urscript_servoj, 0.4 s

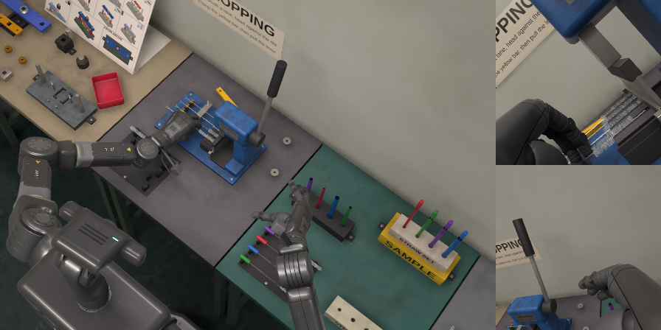R joints 45 50 -21 130 -118 68 -94, 444 -125 387, 17 82 -55, 98 -17 5, 96, tips 15 -12 123, 21 106 124, 4 106 125, -13 107 122, -28 104 102. L joints 46 48 -75 81 -34 -33 104, 619 295 40, 60 4 -80, -80 7 -60, 0, tips 16 -39 124, 24 -54 125, 6 -53 125, -10 -40 63, -21 -39 57. Torso joints 347. Base. Camera -132 -425 1799, 38 26 -89, 63 -78 5
servoj([0.7812, 0.8657, -0.3625, 2.2710, -2.0630, 1.1894, -1.6469]) # right
rq_move(0) # right
set_thumb([0.015, -0.012, 0.123]) # right
set_index([0.021, 0.106, 0.124]) # right
set_middle([0.004, 0.106, 0.125]) # right
set_ring([-0.013, 0.107, 0.122]) # right
set_little([-0.028, 0.104, 0.102]) # right
servoj([0.7966, 0.8327, -1.3111, 1.4141, -0.5869, -0.5744, 1.8127]) # left
rq_move(255) # left
set_thumb([0.016, -0.039, 0.124]) # left
set_index([0.024, -0.054, 0.125]) # left
set_middle([0.006, -0.053, 0.125]) # left
set_ring([-0.010, -0.040, 0.063]) # left
set_little([-0.021, -0.039, 0.057]) # left
set_torso([0.347])
set_base([0.000, 0.000, 0.0000])

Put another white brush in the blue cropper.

servoj([0.7975, 0.8121, -1.3136, 1.4204, -0.5717, -0.5985, 1.7911]) # left
rq_move(254) # left
set_thumb([0.015, -0.042, 0.124]) # left
set_index([0.024, -0.053, 0.125]) # left
set_middle([0.007, -0.051, 0.124]) # left
